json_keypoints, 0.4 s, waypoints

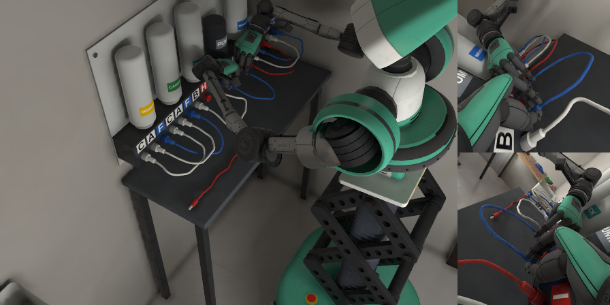R 573 -181 135, 12 22 -97, -13 97 21, 6, tips 16 35 125, 23 55 126, 6 56 126, -10 43 56, -22 42 51. L 574 -86 134, 12 -21 -97, 2 98 -21, 6, tips 15 -36 124, 24 -57 126, 6 -58 125, -10 -43 56, -22 -42 50. Base. Camera -204 1028 1241, 40 -56 -73, -83 -55 -3
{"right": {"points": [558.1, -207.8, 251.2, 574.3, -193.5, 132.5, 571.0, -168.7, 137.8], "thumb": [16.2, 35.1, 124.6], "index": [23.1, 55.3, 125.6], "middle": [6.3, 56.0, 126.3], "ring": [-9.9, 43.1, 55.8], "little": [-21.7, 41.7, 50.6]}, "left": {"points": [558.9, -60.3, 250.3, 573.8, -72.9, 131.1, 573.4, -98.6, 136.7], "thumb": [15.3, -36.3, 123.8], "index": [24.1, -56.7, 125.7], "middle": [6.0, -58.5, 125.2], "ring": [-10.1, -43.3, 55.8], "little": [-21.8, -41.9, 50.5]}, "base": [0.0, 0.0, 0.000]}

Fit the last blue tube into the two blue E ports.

{"right": {"points": [556.0, -208.5, 250.0, 576.2, -200.2, 130.5, 572.0, -162.9, 138.5], "thumb": [14.8, 29.5, 124.3], "index": [23.6, 64.2, 125.4], "middle": [6.3, 64.4, 125.3], "ring": [-9.8, 41.4, 61.4], "little": [-21.0, 39.1, 58.7]}, "left": {"points": [558.0, -59.8, 249.4, 576.2, -66.3, 129.5, 576.2, -103.6, 137.6], "thumb": [14.6, -29.3, 124.8], "index": [24.3, -63.7, 125.5], "middle": [6.5, -64.3, 125.2], "ring": [-10.0, -41.6, 61.4], "little": [-20.9, -39.0, 59.7]}, "base": [-0.2, 0.0, 0.000]}
